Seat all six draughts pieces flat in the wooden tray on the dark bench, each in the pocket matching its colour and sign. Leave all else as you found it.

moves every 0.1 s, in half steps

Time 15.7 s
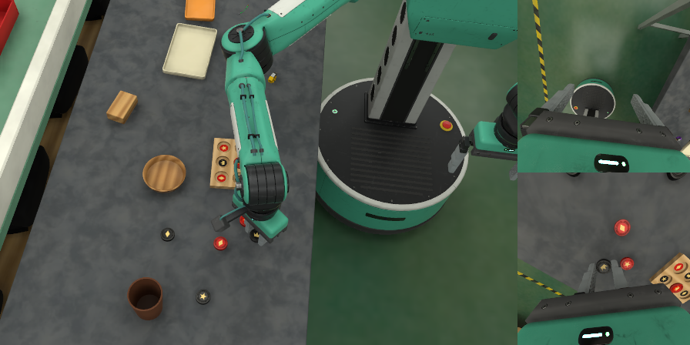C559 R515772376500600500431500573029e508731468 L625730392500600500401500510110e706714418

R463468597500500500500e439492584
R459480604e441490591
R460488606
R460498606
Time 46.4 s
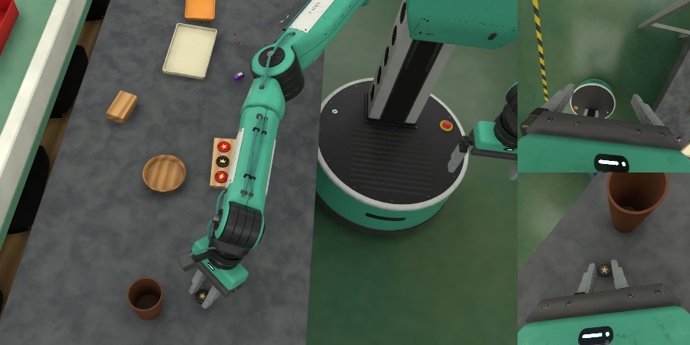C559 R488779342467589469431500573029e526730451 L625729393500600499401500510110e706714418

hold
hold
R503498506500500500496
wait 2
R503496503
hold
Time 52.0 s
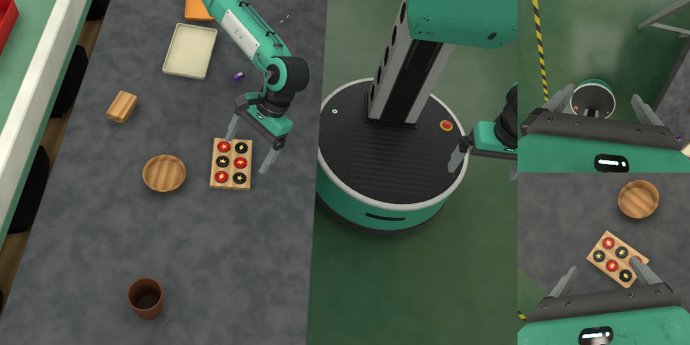C559 R510764421467589468431500572109e485723518 L625729393500600500401500510110e706714418

R536456577
R532470567
R522482548
R514488531
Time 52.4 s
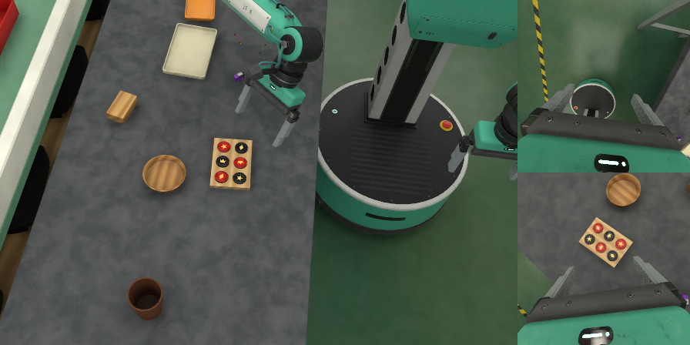C559 R516758433467589468431500573110e484719528 L625729393500600500401500510110e706714418

R508494514
hold
R501498501
hold
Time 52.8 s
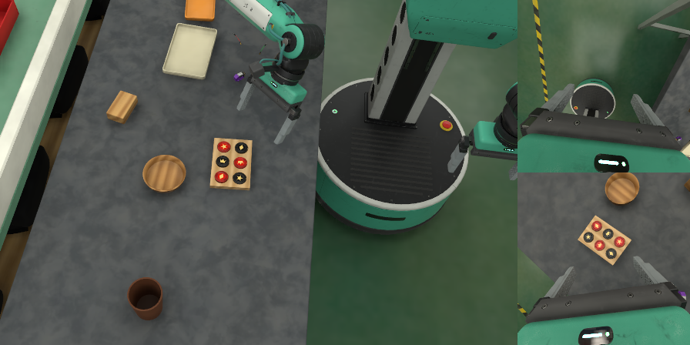C559 R516758434467589468431500573110e484718529 L625730393500600500401500510110e706714418

hold
hold
hold
hold
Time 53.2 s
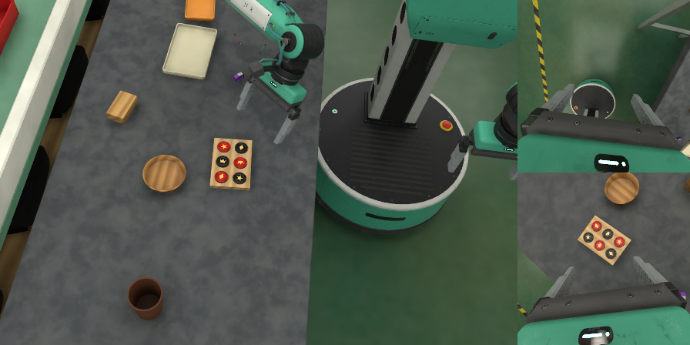C559 R516758434467589469431500573110e484718529 L625729393500600499401500510110e706714418

done
